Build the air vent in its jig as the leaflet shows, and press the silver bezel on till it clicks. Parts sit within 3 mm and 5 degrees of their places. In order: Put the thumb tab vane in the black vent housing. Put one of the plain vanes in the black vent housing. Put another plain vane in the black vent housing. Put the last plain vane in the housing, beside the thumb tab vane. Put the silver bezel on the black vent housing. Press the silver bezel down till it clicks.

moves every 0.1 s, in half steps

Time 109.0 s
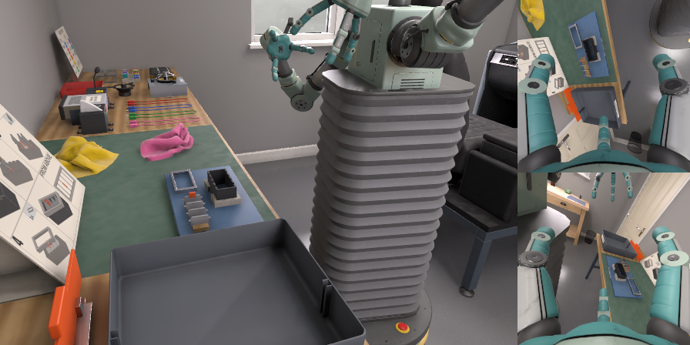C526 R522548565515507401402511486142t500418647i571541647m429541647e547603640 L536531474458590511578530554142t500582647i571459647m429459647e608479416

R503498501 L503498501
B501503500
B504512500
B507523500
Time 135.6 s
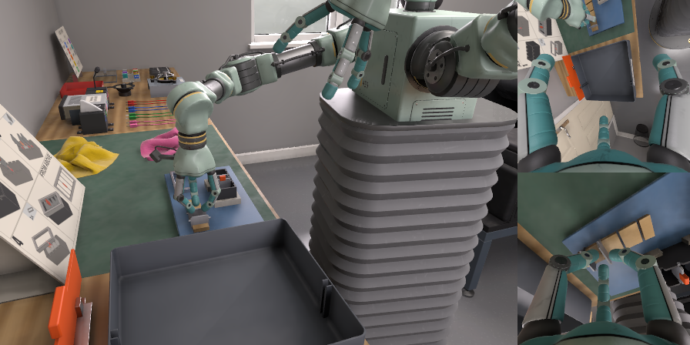C526 R463615443500600500567500574019t500483646i515509646m485509646e489554509 L524531405458590511579530554142t500582647i571459647m429459647e595479347

R501514502t500505500i496497500m504498500
R501510502t500505500i496497500m504498500
Rt500505500i496497500m504498500
Rt500505500i496498500m504497500
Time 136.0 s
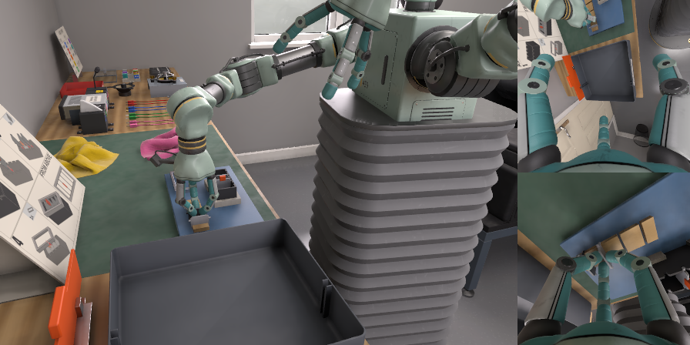C526 R463617443500600500567500574008t500489647i511506647m489506647e489555509 L524531405458590511579530554142t500582647i571459647m429459647e595479347

Rt500499500i500500499m504497500
R503498503m505497500
Rt500502499i498499499m502500499
Rt500507498i492495497m506498496
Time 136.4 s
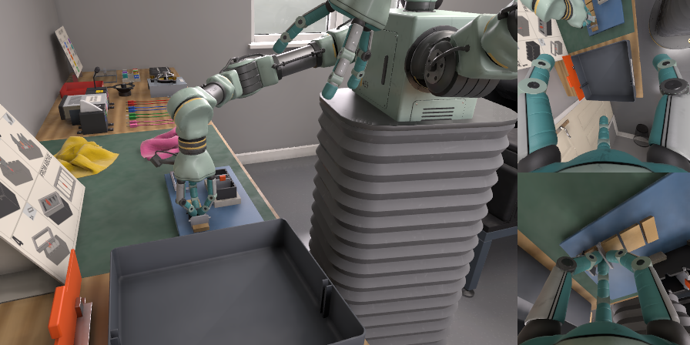C526 R463618443500600500567500574005t500489647i511506647m493503647e489555509 L524531405458590511579530554142t500582647i571459647m429459647e595479347

R503494503t500511496i487493494m510495493
R503488503t500512494i484491491m513493491
R503476501
R501462502m513493492
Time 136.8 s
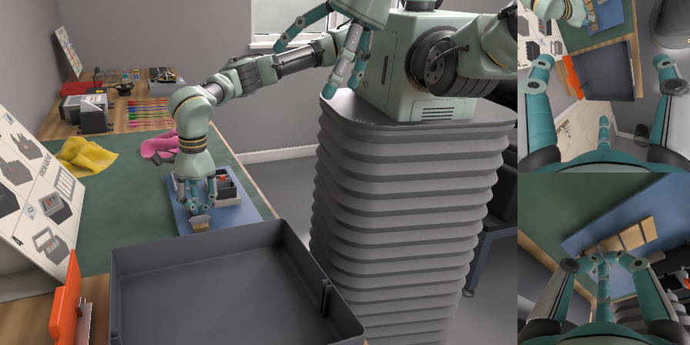C526 R463616443500600500567500574000t500493646i509506647m494503646e489554509 L524531405458590511579530554142t500582647i571459647m429459647e595479347

R501450502
R501442504
R502440512
R499442528
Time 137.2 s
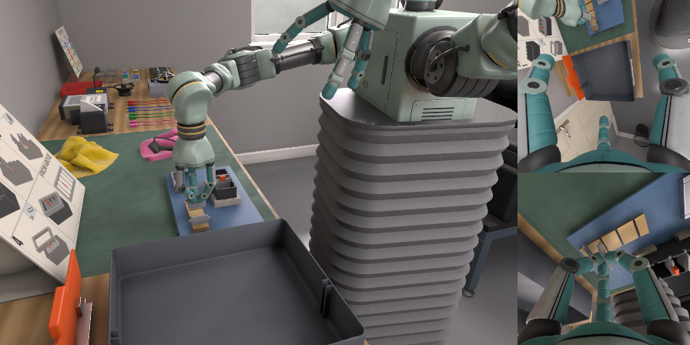C526 R463608443500600500567500574000t500493646i509506647m494503646e487549510 L524531405458590511579530554142t500582647i571459647m429459647e595479347

R498450553503500501500
R498460578e486484566
R504472602505500503500
R509484617505500503500
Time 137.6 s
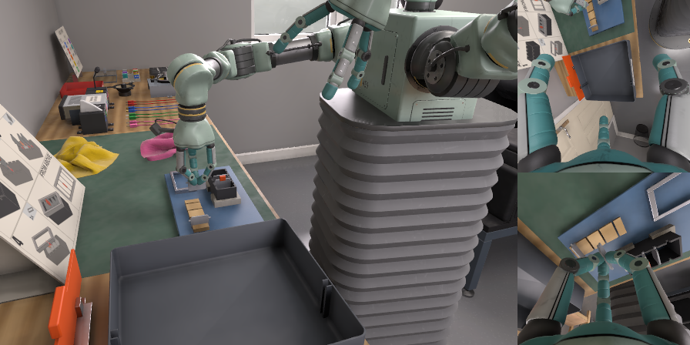C526 R463602453499600501567500574000t500493646i509506647m494503646e485545520 L524531405458590511579530554142t500582647i571459647m429459647e595479347

R516492625507500502500
R524496625506500500500
R529498615506500500500
R534500596506500500500
